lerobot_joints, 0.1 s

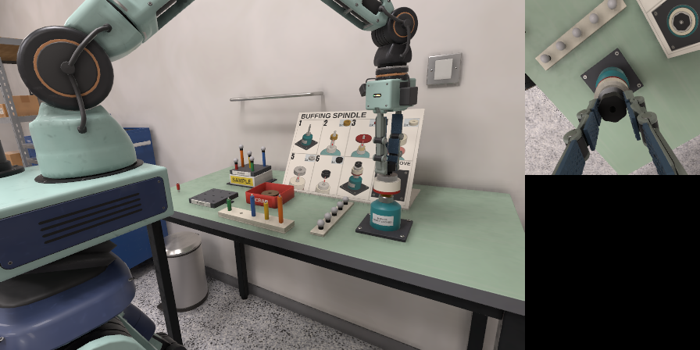R joints 18 46 -18 79 16 57 65, 543 -288 165, 0 0 -100, 97 -25 0, 35. Torso joints 378. Base. Camera -117 -495 328, 72 65 -26, 65 -75 -7
{"j1.pos": 17.8, "j2.pos": 46.3, "j3.pos": -18.4, "j4.pos": 79.2, "j5.pos": 16.0, "j6.pos": 56.8, "j7.pos": 64.8, "grip.pos": 25, "t1.pos": 378.0, "forward.pos": 0.0, "left.pos": 0.0, "turn_left.pos": 0.0}

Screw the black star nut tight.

{"j1.pos": 13.9, "j2.pos": 47.1, "j3.pos": -24.6, "j4.pos": 79.5, "j5.pos": 21.0, "j6.pos": 57.2, "j7.pos": 87.7, "grip.pos": 0, "t1.pos": 378.1, "forward.pos": -0.1, "left.pos": -0.2, "turn_left.pos": 0.0}
